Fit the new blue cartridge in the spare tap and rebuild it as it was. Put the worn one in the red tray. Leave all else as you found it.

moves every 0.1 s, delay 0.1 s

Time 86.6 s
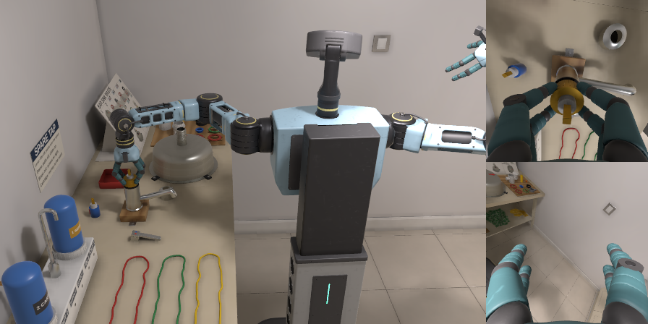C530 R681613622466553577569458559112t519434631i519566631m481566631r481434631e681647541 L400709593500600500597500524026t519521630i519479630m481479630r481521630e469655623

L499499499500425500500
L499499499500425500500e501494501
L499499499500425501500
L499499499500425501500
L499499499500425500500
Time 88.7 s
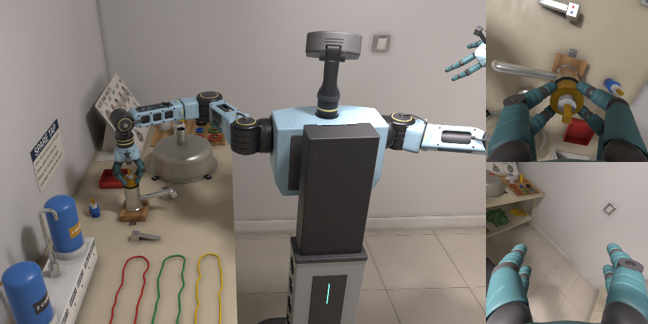C530 R681613622466553577569458559112t519434631i519566631m481566631r481434631e681647541 L400708593500600500405500470026t519521630i519479630m481479630r481521630e469654623

L499499499500512500500t500501500i500499500m500499500r500501500
L499499498500519500500t500503500i500497500m500497500r500503500e500497500
L500499498500537500500t500505500i500496500m500496500r500505500
L500500499500554500500t499507500i500495500m500494500r500507500
L500500499500567500500i500495500m500494500r500506500
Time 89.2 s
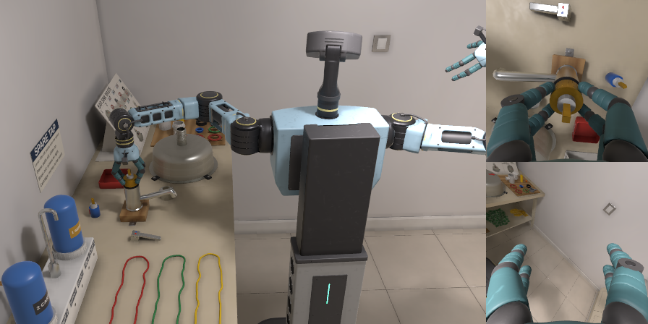C530 R681613622466553577569458559112t519434631i519566631m481566631r481434631e681647541 L399708593500600500401500489034t519524630i519475631m481475630r481524630e469653623

L500500499500573500500t499504501m500496501r500504501
L500500499500576500500e502500501
L500500499500577500500m500500501
L500500499500577500500
L500500499500577500500
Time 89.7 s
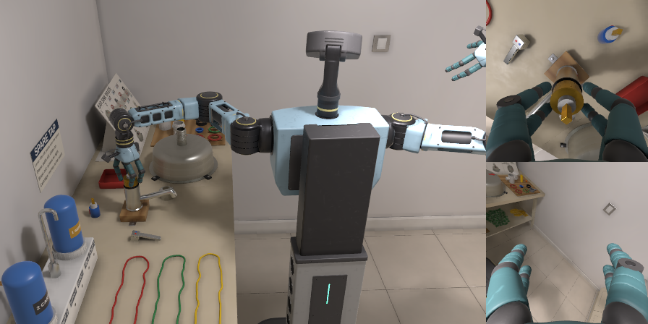C530 R681613622466553577569458559112t519434631i519566631m481566631r481434631e681647541 L399708593500600500433500575044t518530631i519470631m481469631r481530631e469654623

L500500499500577500500
L500500499500577500500e500500500
L500499499501577500500
L500499499501577500500
L500500499500577500500
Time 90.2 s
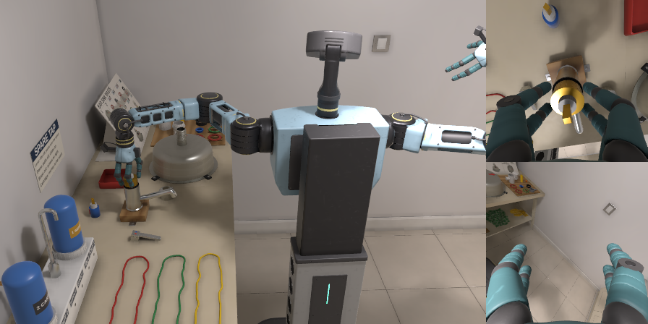C530 R681613622466553577569458559112t519434631i519566631m481566631r481434631e681647541 L400708593500600500531500595044t518530631i519470631m481470631r481530631e469654623

L500500499500577500500e500501500
L500500499500577500500
L500500499500576500500
L499500499500576500500
L499500499500577500500e500501500
